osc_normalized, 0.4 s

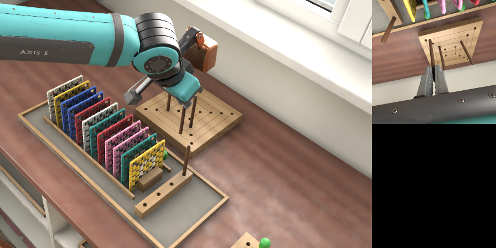R 589 -331 972, 49 -8 -87, 16 99 0, 6. Camera -34 -667 1593, 64 33 -70, 55 -83 11

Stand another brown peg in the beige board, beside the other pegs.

[0.435, 0.347, -0.010, 0.000, 0.000, 0.000, 0.99]
